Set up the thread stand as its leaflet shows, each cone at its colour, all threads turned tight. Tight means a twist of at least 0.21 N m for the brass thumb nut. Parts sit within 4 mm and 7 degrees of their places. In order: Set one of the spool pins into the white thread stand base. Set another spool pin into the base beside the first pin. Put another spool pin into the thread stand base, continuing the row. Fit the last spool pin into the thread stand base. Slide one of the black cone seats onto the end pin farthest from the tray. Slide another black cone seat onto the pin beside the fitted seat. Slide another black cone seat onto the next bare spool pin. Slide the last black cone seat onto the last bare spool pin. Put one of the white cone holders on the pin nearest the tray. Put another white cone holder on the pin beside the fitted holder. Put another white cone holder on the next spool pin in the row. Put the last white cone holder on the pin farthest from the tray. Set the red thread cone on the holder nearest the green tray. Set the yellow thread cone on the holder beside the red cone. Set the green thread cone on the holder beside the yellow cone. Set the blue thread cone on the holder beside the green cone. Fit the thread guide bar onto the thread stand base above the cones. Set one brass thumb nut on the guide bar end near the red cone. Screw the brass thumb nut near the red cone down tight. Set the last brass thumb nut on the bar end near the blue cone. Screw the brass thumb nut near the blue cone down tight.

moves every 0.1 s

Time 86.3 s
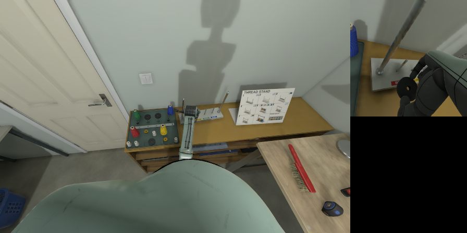C553 R530689387495600496549506587031t520522634i521590635m508554575r487551568e508659281 E524554

R546483526503510500500
R546484526503510500500
R546485526502510499500
R546485527502510499500
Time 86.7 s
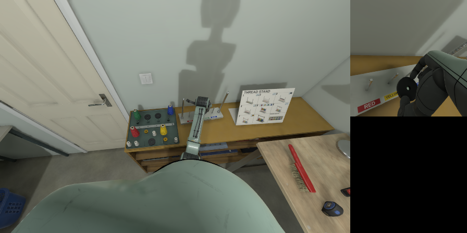C553 R550682399494600500562504578031t520522634i521590635m508554575r487551568e516652294 E524554

R545486527503509499500
R545488527503508499500
R543492525502508499500
R540497523502507499500
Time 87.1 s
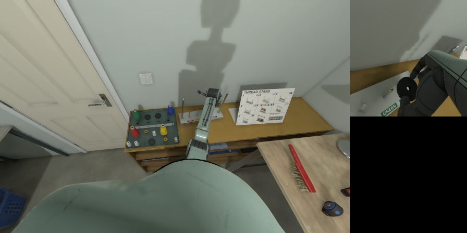C553 R571677411495600503572502570031t520522634i521590635m508554575r487551568e525642307 E524554

R531505519502505499500
R521512513
R510516507
R502514503
